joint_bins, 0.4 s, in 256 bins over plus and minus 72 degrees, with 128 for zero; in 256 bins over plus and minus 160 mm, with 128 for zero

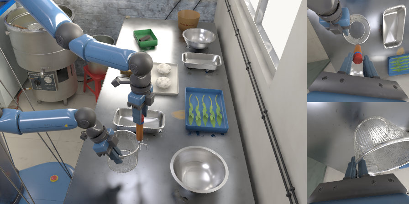R joints -9 1 93 -7 -65 20, 546 -170 894, 50 -4 -87, 16 99 5, 10. L joints -32 54 45 0 -99 8, 621 -116 1072, 0 0 -100, 40 92 0, 34. Torso joints 804. Base. Camera 690 -899 1796, -2 77 -64, 100 7 4

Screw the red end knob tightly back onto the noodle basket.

128 128 128 128 128 128 0 128 128 128 129 128 211 92 128 128 128 128
